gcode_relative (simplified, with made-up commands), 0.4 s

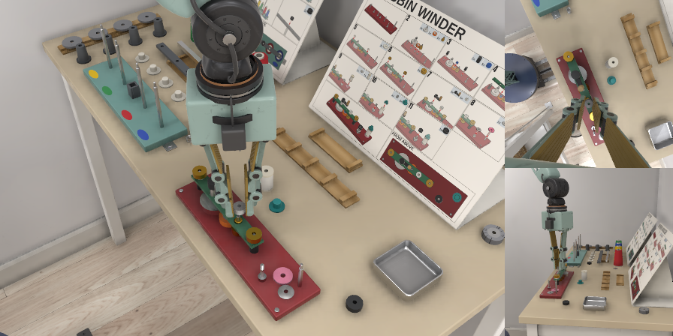R 673 -326 916, 2 -1 -100, 86 -51 2, 19. Camera 358 -846 1602, 39 59 -71, 83 -56 -1

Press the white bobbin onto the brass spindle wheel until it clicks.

G91 G1 X-1.2 Y0.8 Z-2.1 A-0.1 B0.0 C0.4 S10.9
